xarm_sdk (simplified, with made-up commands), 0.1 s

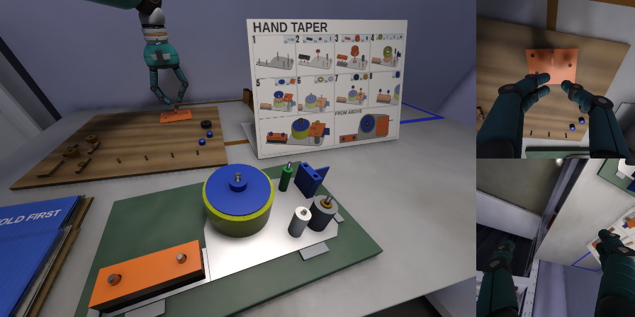R 344 -250 275, 32 -12 -94, 35 94 0, 126, tips 0 -75 146, 12 74 147, -12 74 147. L 542 466 75, 1 -2 -100, 69 -73 2, 17, tips 0 17 146, 12 -16 147, -12 -17 147. Base. Head 28 40. Camera 183 40 254, 68 36 -64, 47 -88 0
right.set_servo_cartesian([343.6, -250.1, 275.1, -179.8, 19.9, 159.6])
right.set_gripper_position(850)
right.move_thumb(0.0, -74.9, 145.6)
right.move_index(11.5, 73.6, 146.7)
right.move_middle(-11.5, 73.6, 146.7)
left.set_servo_cartesian([541.7, 465.9, 74.8, 178.9, 0.5, 43.5])
left.set_gripper_position(113)
left.move_thumb(0.0, 17.4, 145.6)
left.move_index(11.5, -16.4, 146.5)
left.move_middle(-11.5, -16.5, 146.9)
base.move(0.0, 0.0, 0.0)
head.move(27.9, 39.9)

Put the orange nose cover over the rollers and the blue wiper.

right.set_servo_cartesian([343.6, -250.2, 275.0, -179.8, 19.9, 159.6])
left.set_servo_cartesian([557.2, 487.5, 62.0, 179.0, -0.1, 46.2])
left.set_gripper_position(116)
left.move_thumb(0.0, 17.2, 145.7)
left.move_index(11.5, -16.8, 146.6)
left.move_middle(-11.5, -16.9, 146.7)
base.move(-0.1, 0.0, 0.0)
